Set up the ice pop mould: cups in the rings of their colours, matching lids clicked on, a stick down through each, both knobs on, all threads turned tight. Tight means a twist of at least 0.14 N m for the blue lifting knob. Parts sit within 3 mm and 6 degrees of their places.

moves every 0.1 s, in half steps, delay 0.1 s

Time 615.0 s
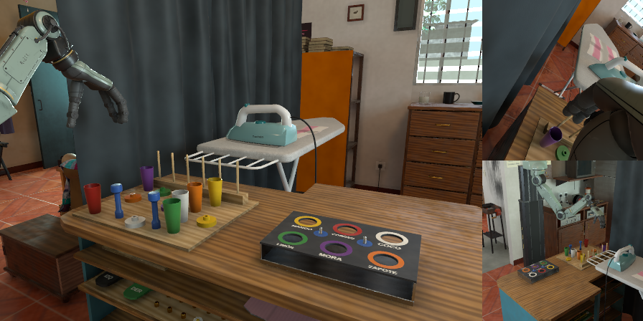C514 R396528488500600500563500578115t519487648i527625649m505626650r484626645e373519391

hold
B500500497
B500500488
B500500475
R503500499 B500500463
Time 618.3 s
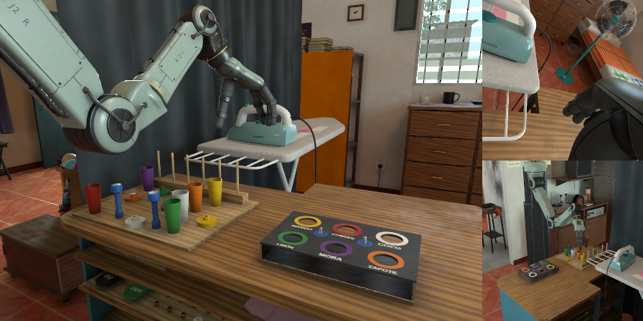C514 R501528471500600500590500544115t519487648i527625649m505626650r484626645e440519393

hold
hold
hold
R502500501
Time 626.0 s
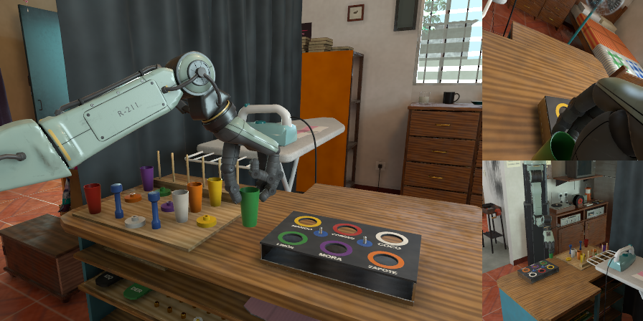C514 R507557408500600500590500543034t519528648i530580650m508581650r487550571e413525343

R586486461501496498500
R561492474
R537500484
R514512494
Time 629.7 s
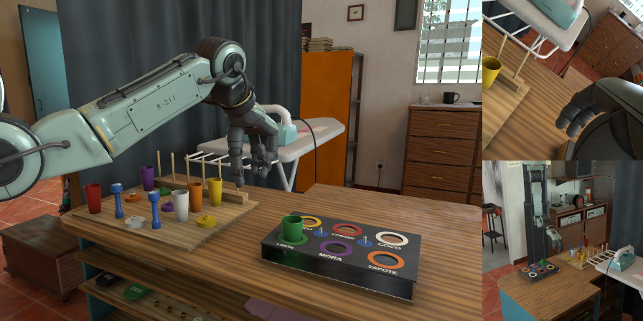C514 R502551425501600501550499586061t519516649i531596650m508596650r487548579e424523349

R415496592502456501500
R415496592500456500500
R416494591499456502500
R420496585501458503500
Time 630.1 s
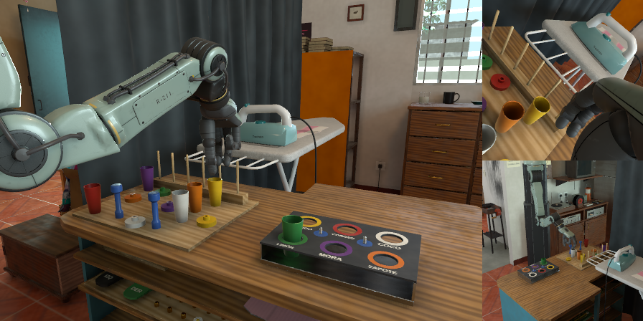C514 R483550445501600500519500598060t519516649i531596650m508596650r487548579e425522356

R432502575501460503500
R447514559502464501500
R467538536502468501500
R486558517501472503500
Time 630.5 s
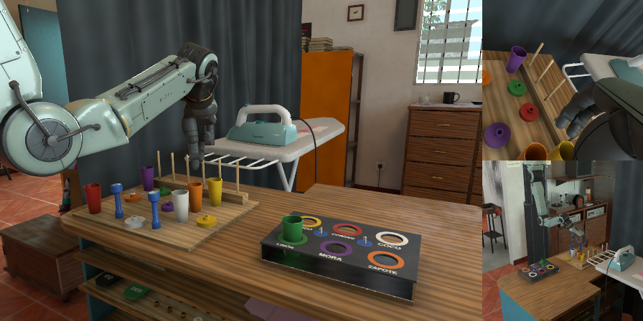C514 R469552459501600500489500599060t519516649i531596650m508596650r487548579e427520364

R496554505501482503500
R502536501502490501500
R501518498
hold
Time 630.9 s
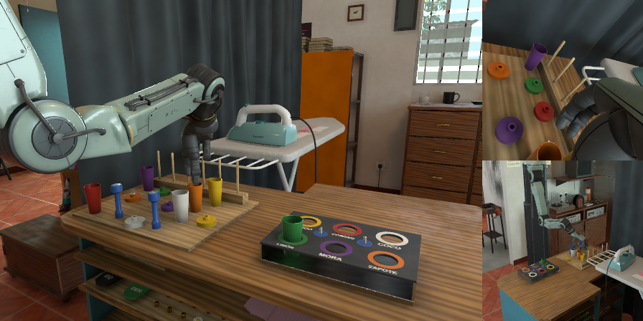C514 R468562460500600500477500597060t519516649i531596650m508596650r487548579e428520365

R500500500
hold
Rt500502500i500498500m500498500
R500508500t500505500i500495500m500495500
R500516500m500495500
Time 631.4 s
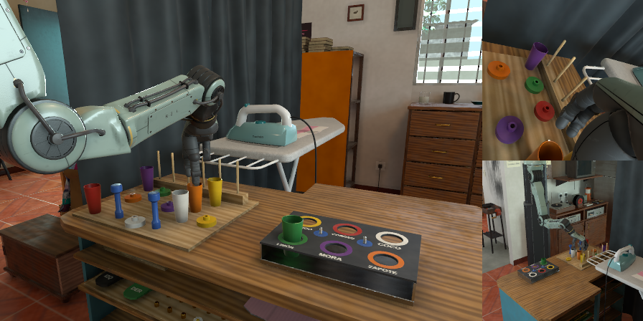C514 R468562461500600500477500597059t520517649i531595650m508595650r487548579e428520365

R501528498t500505500i500495500m500495500
R501534498t500504500i500496500m500495500
R500530500t500504500i500496500m500495500
R500520500t500504500i500496500m500495500
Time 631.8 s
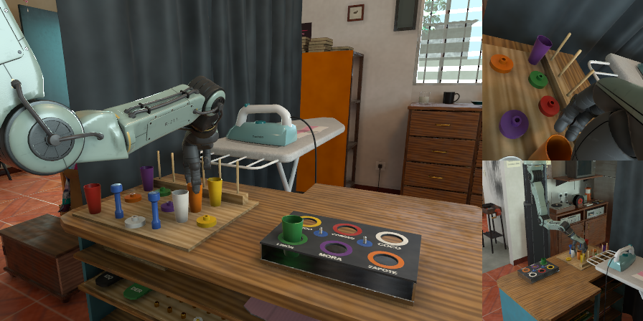C514 R468568460500600500477500597046t520523649i531589650m508588650r487548579e428520365

R500510500t500504500i500496500m500495500
Rt500504500i500496500m500495500
Rt500504500i500496500m500495500
Rt500504500i500496500m500495500
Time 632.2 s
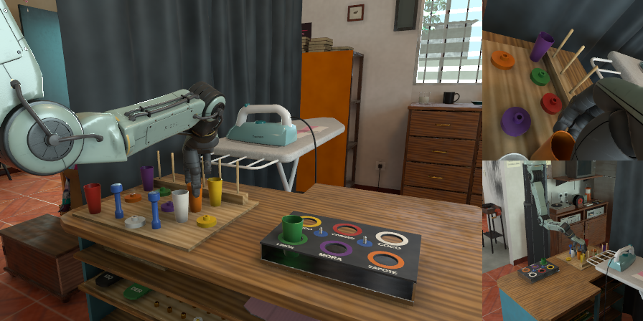C514 R468570460500600500477500597036t520527649i531584650m508582650r487548579e428520364

Rt499500500i500496500m500499500
Ri500499501
Rt500505499i500500499m500497499
Rt501510498i500499499m500495498r500500497
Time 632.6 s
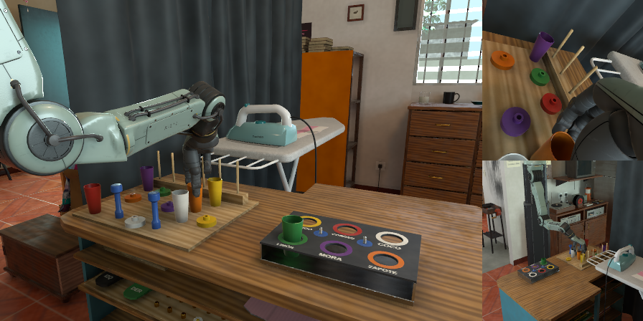C514 R468570460500600500477500597035t519527649i531581650m508581650r487548579e428520364

R500498500t501509498r500500496
R500488500t501507499m500496499
R500472500t500505499r500500497
R500448500500508500500r500500497
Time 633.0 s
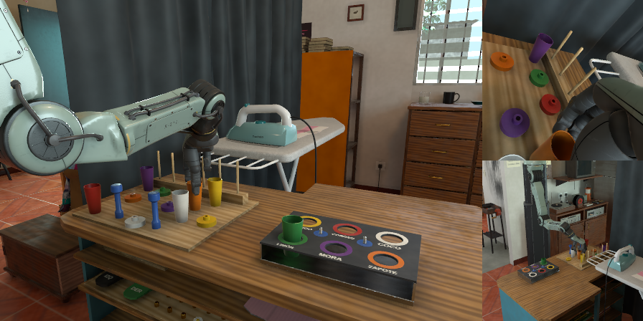C514 R468568460500600500477500597033t520529649i531582649m508580650r487548576e428520364

R503430497500516500500r500500497
R518432483498522499500r500501498
R536444467498524499500r500501498
R559464448499524502500r500501498
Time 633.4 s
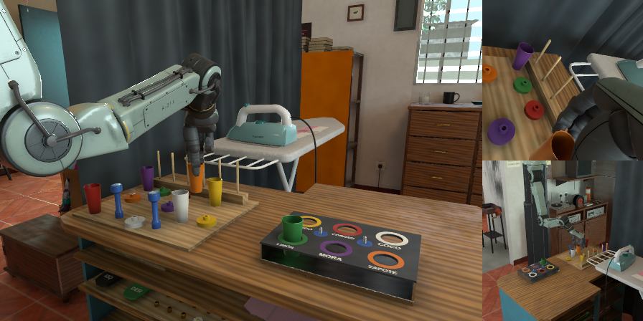C514 R471554458501600500490500599033t520529649i531582649m508580650r487549572e427520364

R576482434499524502500r500501499
R588492423500526500500
R594492419500528500500
R594492417498530499500
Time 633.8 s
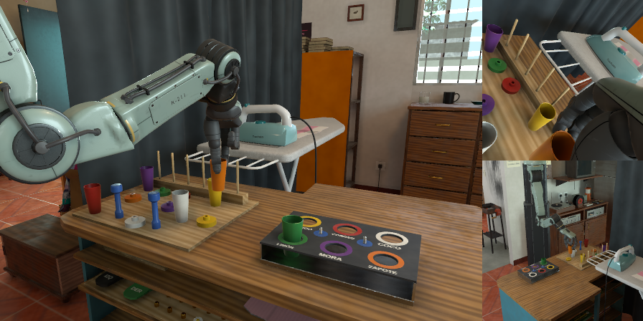C514 R488550443500600501509499600033t520529649i531582649m508580650r487550571e429521359

R595492415498530499500
R597494416498528499500
R596494418498528499500
R596492418499530497500
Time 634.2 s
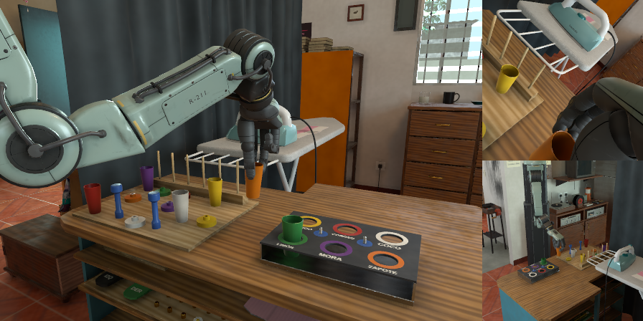C514 R509549424499600501531500595033t520529649i531582649m508580650r487550571e434521354

R597490416499530497500
R595492415498530499500
R596492418498528499500
R596492418498528499500
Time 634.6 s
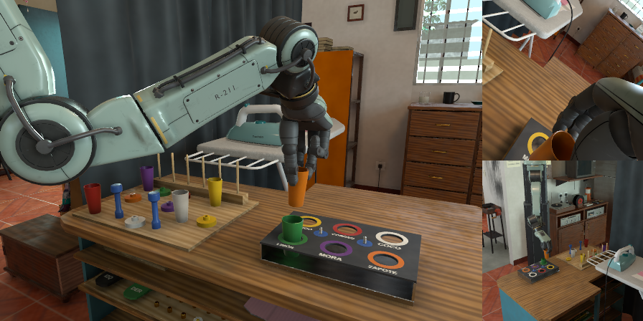C514 R530547406499600501552500585033t520529649i531582649m508580650r487550571e441519351

R596490418499530497500
R594490419499528497500
R585494425499526497500
R573502437498524499500
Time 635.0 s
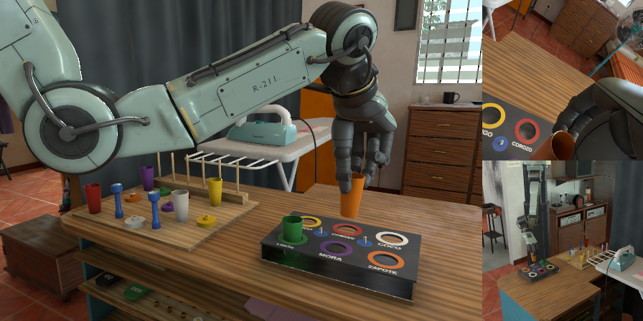C514 R551545388499600501569500572033t520529649i531582649m508580650r487550571e452515348

R556516451498522499500
R534540473499522497500
R513560492499518497500
R501554498499512497500
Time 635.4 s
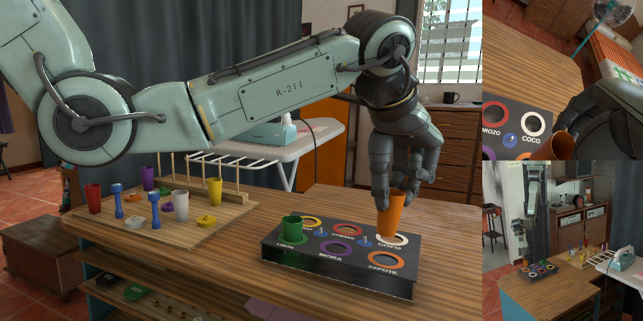C514 R562551378499600501580500560033t520529649i531582649m508580650r487550571e458512345

R497536501499506497500
R499518502
hold
R499500502
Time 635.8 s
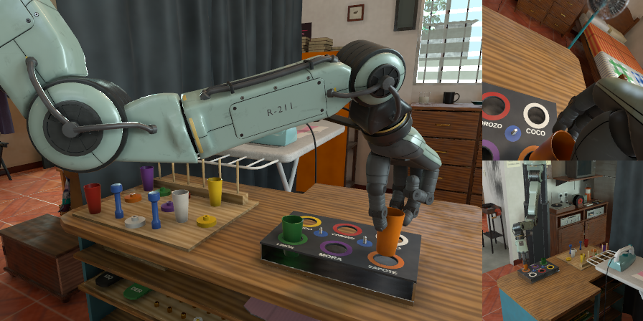C514 R562558378500600500583500556033t520529649i531582649m508580650r487550571e455513346

hold
hold
hold
R500508500499500497500
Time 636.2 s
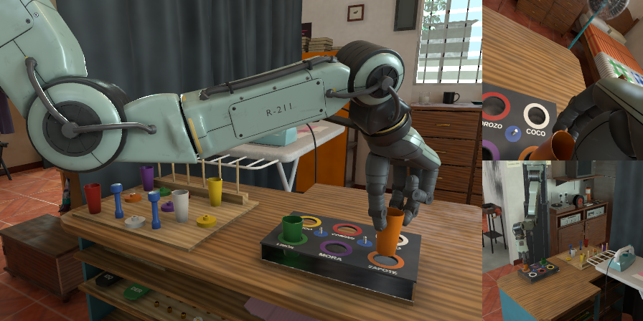C514 R561558378500600500583500556033t520529649i531582649m508580650r487550571e455513346

R498520499
R496534499499500497500
R498542499
R500540500
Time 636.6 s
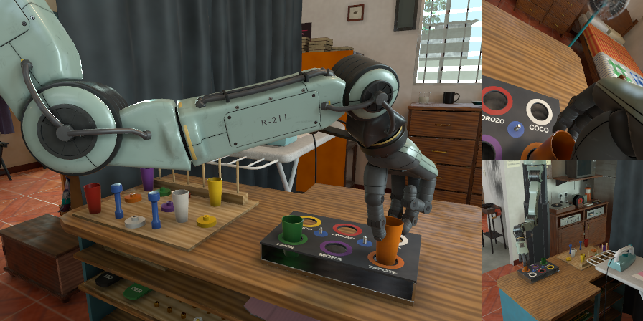C514 R561563378502600499583499556033t520529649i531582649m508580650r487550571e454514346

R500530500
R500520500
R500514500
R500506500
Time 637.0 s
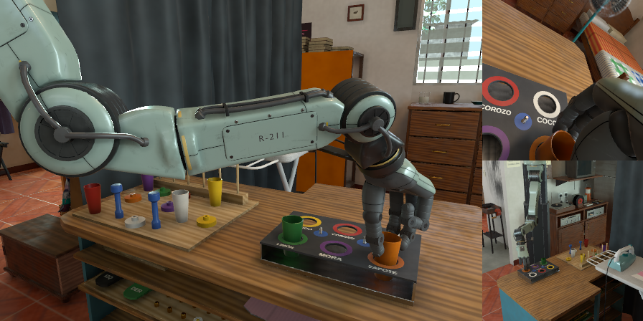C514 R561569378502600499583499556033t520529649i531582649m508580650r487550571e453515346

hold
hold
Rt500504500m500497499
R500498500t500501500i500499500m500499500
Rt500499500i500501500m500501500
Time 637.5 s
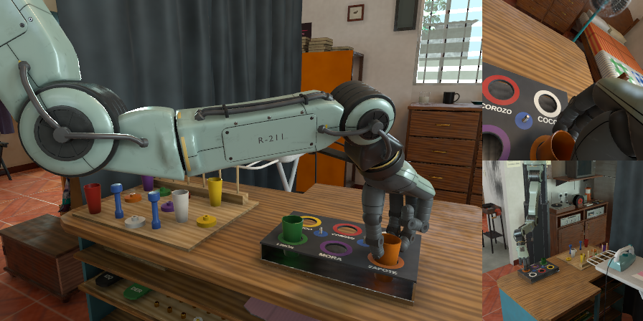C514 R561570378502600499583499556033t520529649i531582649m508580650r487550571e453515346

R500496500
R500484500i500502500m500501500
R500472500t500499500m500501500
R497458501499496502500t500497500i500503500m500503500
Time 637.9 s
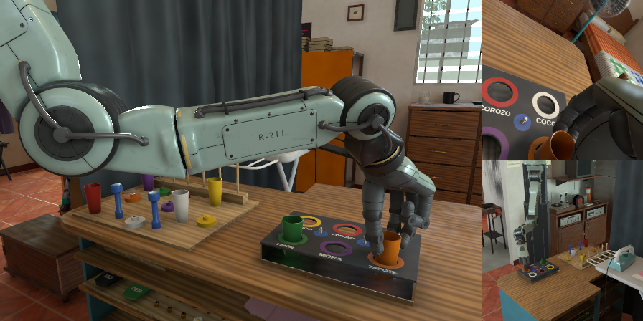C514 R561567378502600499583499556036t520527649i531583650m508582650r487550571e453515346

R492450506499492502500t500494500i500507500m500508500r500499503
R475460517500492500500t500491500i500510500m500512499r500499505
R452482533500490500500t500491500i500510500m500511499r500499506
R425494549499486502500t500495500i500505501r500499505
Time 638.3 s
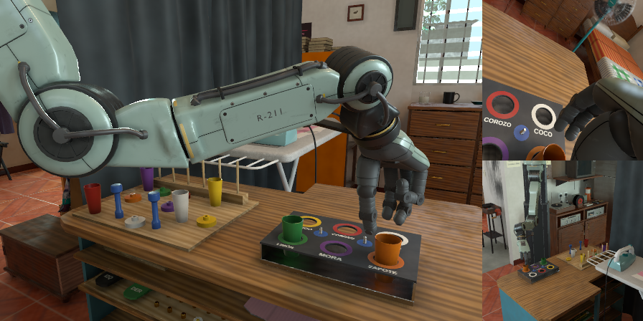C514 R557559381502600499580499561053t520520649i531592650m508591650r487549575e452515346

R409496561499484502500i500502500r500499504
R398498568501482503500
R393498571501480503500
R393496571501480503500
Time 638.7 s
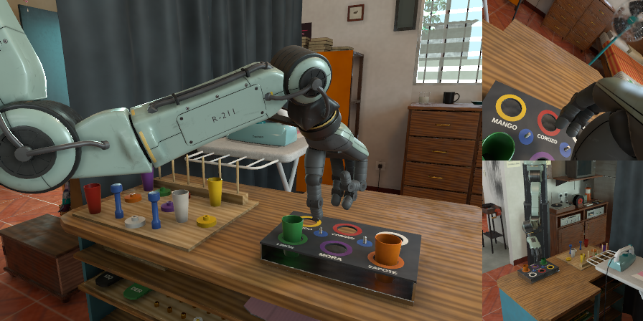C514 R537558395502600499571499570060t520517649i531595650m508596649r487548579e439520347

R393496571501482503500
R392498572501482503500
R392498574501480503500
R392496572501480503500
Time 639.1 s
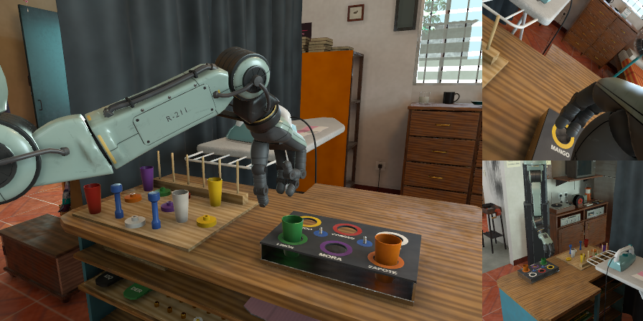C514 R513557410502600499561500580060t520517649i531596650m508596649r487548580e425523347

R392496572501480503500
R392498572501480503500
R392498572501480503500
R392496572501480503500
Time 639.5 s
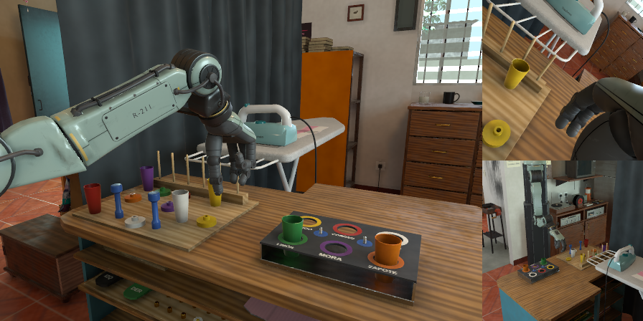C514 R490556426501600499548500588060t520517649i531596650m508596649r487548580e416525346

R396496569501482503500
R408496563501484503500
R424500553501486503500
R448514538501488503500
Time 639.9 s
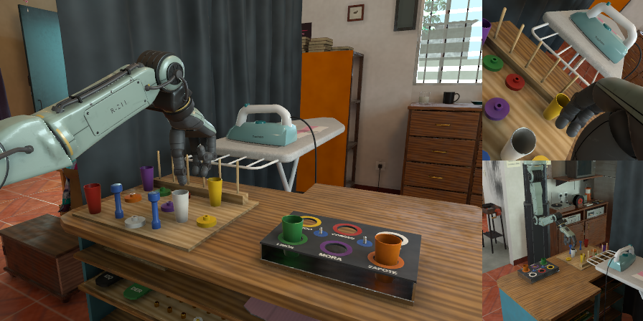C514 R468555440501600499536501593060t520517649i531596650m508596649r487548580e413525345

R467528523502490501500
R486532510502492501500
R495528503
R500518500
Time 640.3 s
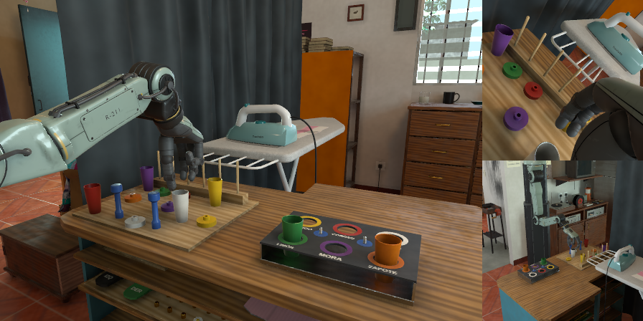C514 R462560444501600499530500595060t520517649i531596650m508596649r487548580e412525345

hold
hold
hold
R500508500t500504500i500497500m500497500
R500516500t500506500i500495500m500495500
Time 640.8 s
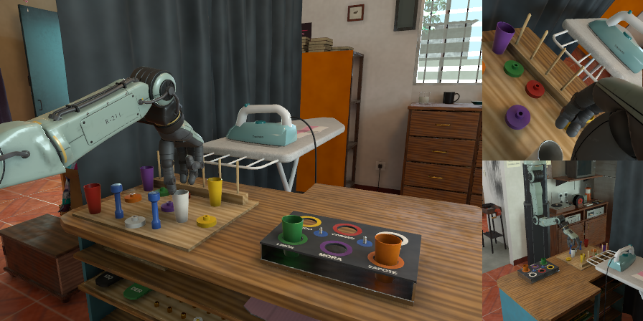C514 R462562444500600500530500595060t520517649i531596650m508596649r487548580e411525344

R500526500
R500532500t499504500i500495500m500496500
R501530498t499504500i500495500m500496500
R501520498m500496500
